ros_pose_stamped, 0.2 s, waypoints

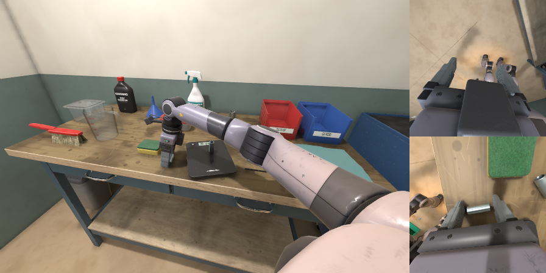R 626 -189 917, 13 18 -98, 79 -61 -1, 66. L 484 369 1061, 0 0 -100, 0 -100 0, 94. Camera 135 -48 1290, 74 -46 -49, -53 -85 0
right_pose: {position: {x: 0.6265, y: -0.1890, z: 0.9169}, orientation: {x: -0.892, y: -0.439, z: -0.098, w: 0.051}}
right_gripper: {position: 0.0655}
left_pose: {position: {x: 0.4842, y: 0.3693, z: 1.0610}, orientation: {x: 1.000, y: 0.000, z: 0.000, w: 0.001}}
left_gripper: {position: 0.0940}

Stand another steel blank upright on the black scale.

right_pose: {position: {x: 0.6260, y: -0.1890, z: 0.9289}, orientation: {x: -0.908, y: -0.401, z: -0.113, w: 0.045}}
